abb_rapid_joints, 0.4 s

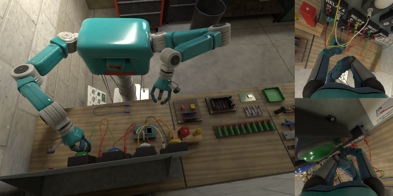R joints 100 41 -70 70 -90 64 40, 646 -76 1162, 52 36 -77, -80 -10 -59, 0, tips 0 22 80, 7 0 121, 0 -8 98, -14 0 124. L joints 126 90 -93 129 -82 66 50, 423 249 1194, 58 -17 -80, 76 -24 60, 0, tips 0 -22 80, 15 0 123, 0 8 97, -15 0 123. Torso joints 443. Base. Camera 712 187 1860, -42 1 -91, 0 100 1
T_ROB_R: MoveAbsJ [100.3,41.3,-70.5,70.1,-90.2,64.0,40.4], vmax, fine, tool0;
T_ROB_R: g_MoveTo 0.0;
T_ROB_R: Set_thumb [0.0,22.2,79.9];
T_ROB_R: Set_index [7.0,0.0,120.6];
T_ROB_R: Set_middle [0.0,-7.5,97.8];
T_ROB_R: Set_ring [-14.0,0.0,124.3];
T_ROB_L: MoveAbsJ [126.1,89.9,-92.7,129.1,-81.6,66.1,50.3], vmax, fine, tool0;
T_ROB_L: g_MoveTo 0.0;
T_ROB_L: Set_thumb [0.0,-22.1,79.8];
T_ROB_L: Set_index [15.1,0.0,122.9];
T_ROB_L: Set_middle [0.0,7.7,97.5];
T_ROB_L: Set_ring [-15.2,0.0,122.7];
Set_torso [442.5];
Set_base [0.0,0.0,0.0];

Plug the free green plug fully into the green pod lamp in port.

T_ROB_R: MoveAbsJ [100.4,41.0,-70.5,69.7,-90.4,63.8,40.2], vmax, fine, tool0;
T_ROB_R: Set_thumb [0.0,23.6,85.4];
T_ROB_R: Set_index [16.0,0.0,120.6];
T_ROB_R: Set_middle [0.0,-16.5,86.8];
T_ROB_R: Set_ring [-19.1,0.0,124.3];
T_ROB_L: Set_thumb [0.0,-23.4,85.1];
T_ROB_L: Set_index [15.0,0.0,123.0];
T_ROB_L: Set_middle [0.0,16.7,86.7];
T_ROB_L: Set_ring [-15.0,0.0,122.7];
Set_base [0.1,0.0,0.0];
